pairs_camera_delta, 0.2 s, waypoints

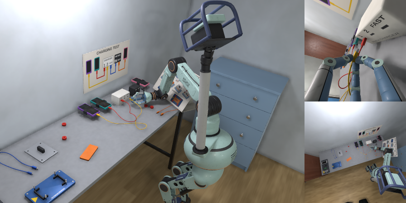R -148 -11 1948, -91 19 -37, 0 89 46, 4, tips 0 -13 146, 5 5 144, -7 6 145. Base. Camera 1072, 11 -85 -51

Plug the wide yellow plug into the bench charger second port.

position x=+0 y=+0 z=+0 rotation rx=+0.4 ry=-0.1 rz=-0.2 grip=-4 thumb thumb_x=+0 thumb_y=+16 thumb_z=-8 index index_x=-14 index_y=-10 index_z=-10 middle middle_x=+15 middle_y=-11 middle_z=-11 | base forward=+0 left=-1 turn_left=+0.0
